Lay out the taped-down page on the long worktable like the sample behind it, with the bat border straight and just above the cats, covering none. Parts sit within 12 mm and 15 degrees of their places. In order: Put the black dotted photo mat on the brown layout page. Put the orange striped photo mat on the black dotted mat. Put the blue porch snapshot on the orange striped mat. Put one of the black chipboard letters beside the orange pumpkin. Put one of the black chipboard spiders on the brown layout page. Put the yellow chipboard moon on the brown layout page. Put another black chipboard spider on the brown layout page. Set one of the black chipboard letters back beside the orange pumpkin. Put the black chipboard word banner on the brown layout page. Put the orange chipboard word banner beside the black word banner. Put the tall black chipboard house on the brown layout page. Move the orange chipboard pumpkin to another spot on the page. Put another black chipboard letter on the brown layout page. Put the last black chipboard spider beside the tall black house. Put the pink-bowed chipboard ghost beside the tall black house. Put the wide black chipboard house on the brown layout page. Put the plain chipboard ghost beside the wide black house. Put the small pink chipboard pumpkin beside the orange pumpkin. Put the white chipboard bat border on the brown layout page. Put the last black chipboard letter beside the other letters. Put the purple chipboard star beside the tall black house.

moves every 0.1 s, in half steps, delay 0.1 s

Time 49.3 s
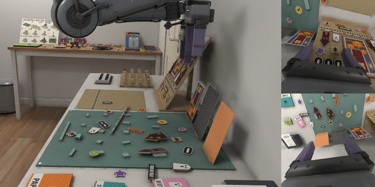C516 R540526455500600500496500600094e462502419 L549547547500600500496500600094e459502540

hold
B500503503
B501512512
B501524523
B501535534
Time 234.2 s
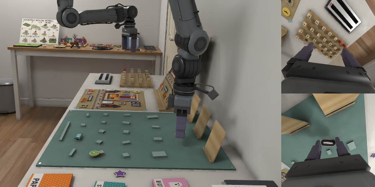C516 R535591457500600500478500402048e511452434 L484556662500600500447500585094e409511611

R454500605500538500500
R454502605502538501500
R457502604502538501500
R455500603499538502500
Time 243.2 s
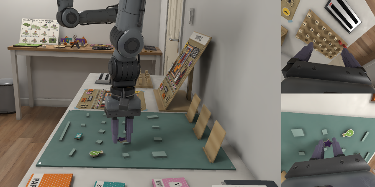C516 R490590440500600500406500467029e501446427 L484556662500600500447500585094e409511611

R497500613500446500500
R496500614502446501500
R499502614502448501500
R500502612500448500500
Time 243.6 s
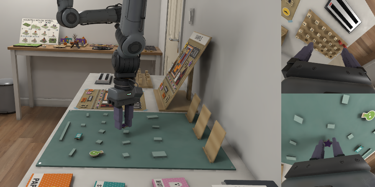C516 R490590466500600500427500431029e500453429 L484556662500600500447500585094e409511611

R497500613500448500500
R496500614500448500500
R497500613500448500500
R497500613500448500500
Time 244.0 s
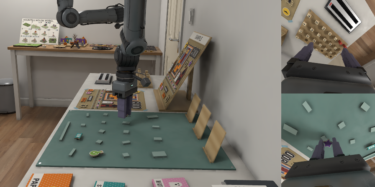C516 R489590491500600500461500408029e497466434 L484556662500600500447500585094e409511611

R498502611500446500500
R499508614500446500500
R498514611500448500500
R497518604500452500500
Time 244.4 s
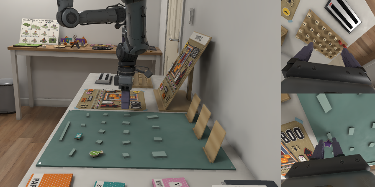C516 R489591516500600500501500400029e496483446 L484556662500600500447500585094e409511611

R498520593500458500500
R498524566502470501500
R498526539502482501500
R499524515500492500500
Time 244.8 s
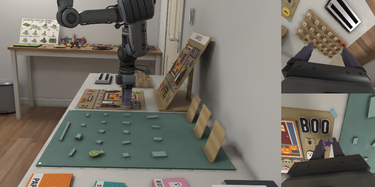C516 R488596536500600500533500405029e497495462 L484556662500600500447500585094e409511611

R500518504
R501514498500500500500
R501508498500500500510
R500504500500500500506
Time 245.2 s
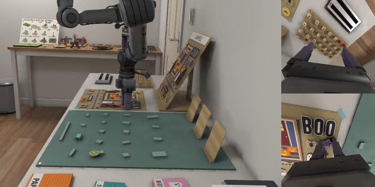C516 R488600538500600500536500407029e497497466 L484556662500600500447500585094e409511611

hold
hold
R498500504
hold
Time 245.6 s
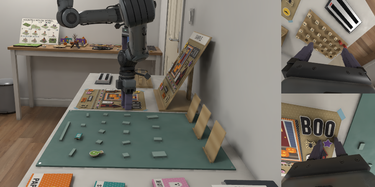C516 R488601538500600500536500407035e497497466 L484556662500600500447500585094e409511611

hold
hold
hold
R500492500
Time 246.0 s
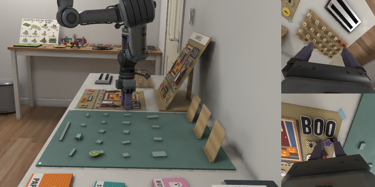C516 R488601538500600500536500407035e497497466 L484556662500600500447500585094e409511611

R500482500
R501472498
R501466498500500500540
R499468493500500500540
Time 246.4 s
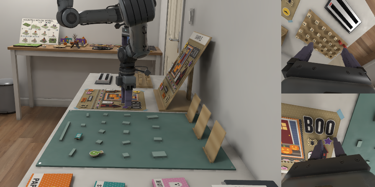C516 R488596538500600500536500407035e497496464 L484556662500600500447500585094e409511611

R497468487500500500540
R495452470500500500540
R493432456500500500540e494470450
R492418449500500500530
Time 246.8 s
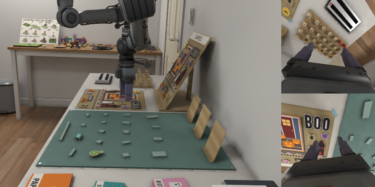C516 R487584532500600500536500407075e497491456 L484556662500600500447500585094e409511611

R492412445
R492410440
R492416436
R489430432
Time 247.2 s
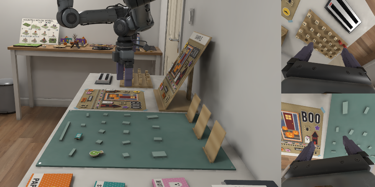C516 R485564519500600501536500407094e499479444 L484556662500600500447500585094e409511611

R489448434
R490478448
R494502468
R498508486
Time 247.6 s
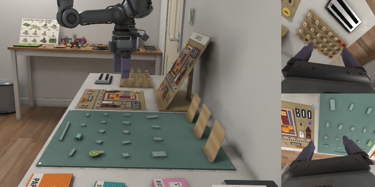C516 R484558508500600500536500407094e502466436 L484556662500600500447500585094e409511611

R500504496
hold
hold
hold
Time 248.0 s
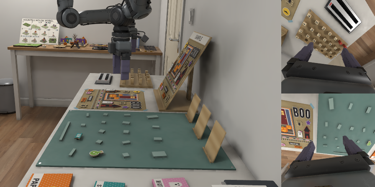C516 R483558507500600500536500407094e503463434 L484556662500600500447500585094e409511611

hold
hold
hold
hold
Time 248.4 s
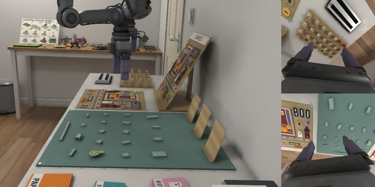C516 R483559507500600500536500407094e503463434 L484556662500600500447500585094e409511611

hold
hold
hold
hold
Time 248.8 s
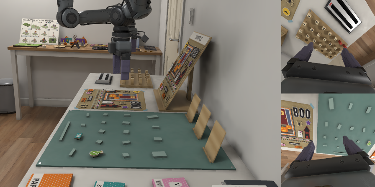C516 R483559507500600500536500407094e503463434 L484556662500600500447500585094e409511611

done
